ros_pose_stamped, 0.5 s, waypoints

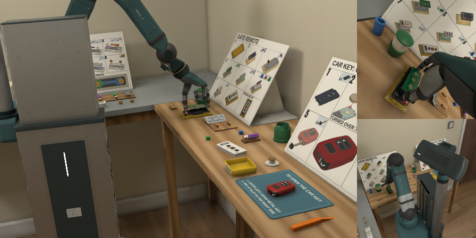R 105 -472 40, -5 4 -100, 13 -99 -5, 47, tips 15 5 124, 15 91 125, 7 44 67. Base. Camera -1415 -205 514, 94 -12 -32, -15 -99 -7
pose: {position: {x: 0.1048, y: -0.4724, z: 0.0397}, orientation: {x: -0.997, y: -0.066, z: 0.024, w: 0.023}}
gripper: {position: 0.0474}
thumb: {thumb_x: 0.0154, thumb_y: 0.0050, thumb_z: 0.1245}
index: {index_x: 0.0149, index_y: 0.0913, index_z: 0.1254}
middle: {middle_x: 0.0066, middle_y: 0.0435, middle_z: 0.0670}
base: {forward: 0.0000, left: 0.0000, turn_left: 0.000}

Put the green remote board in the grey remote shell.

pose: {position: {x: 0.1037, y: -0.4732, z: 0.0341}, orientation: {x: -0.997, y: -0.066, z: 0.025, w: 0.023}}
gripper: {position: 0.0326}
thumb: {thumb_x: 0.0155, thumb_y: 0.0093, thumb_z: 0.1247}
index: {index_x: 0.0151, index_y: 0.0866, index_z: 0.1254}
middle: {middle_x: 0.0066, middle_y: 0.0435, middle_z: 0.0675}
base: {forward: 0.0002, left: 0.0000, turn_left: 0.000}
